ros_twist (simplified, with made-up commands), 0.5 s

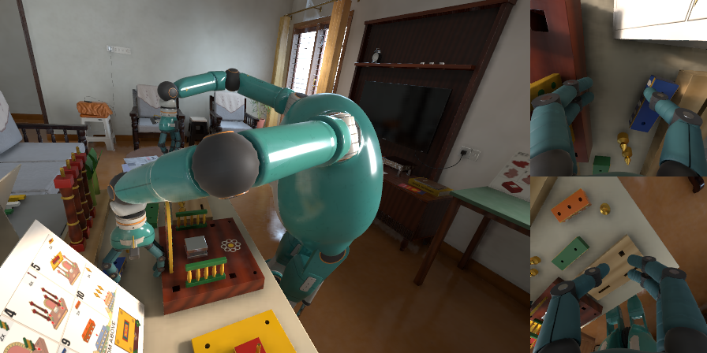R 544 -176 203, 0 1 -100, -32 -95 -1, 25, tips 0 -21 145, 12 20 146, -12 20 146. L 481 312 47, 0 1 -100, 92 38 0, 72, tips 0 45 146, 12 -44 147, -12 -43 147. Base. Camera 241 795 539, -9 -92 -38, -99 5 12

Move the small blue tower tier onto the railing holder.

right_twist: {linear: {x: 0.000, y: 0.000, z: 0.000}, angular: {x: 0.00, y: 0.00, z: 0.00}}
right_gripper: {position: 0.025}
right_thumb: {thumb_x: 0.000, thumb_y: 0.000, thumb_z: 0.000}
right_index: {index_x: 0.000, index_y: 0.000, index_z: 0.000}
right_middle: {middle_x: 0.000, middle_y: 0.000, middle_z: 0.000}
left_twist: {linear: {x: 0.022, y: -0.005, z: 0.056}, angular: {x: -0.01, y: -0.01, z: 0.53}}
left_gripper: {position: 0.107}
left_thumb: {thumb_x: 0.000, thumb_y: 0.043, thumb_z: 0.000}
left_index: {index_x: 0.000, index_y: -0.043, index_z: 0.000}
left_middle: {middle_x: 0.000, middle_y: -0.041, middle_z: 0.000}
cmd_vel: {linear: {x: 0.000, y: 0.000}, angular: {z: 0.000}}
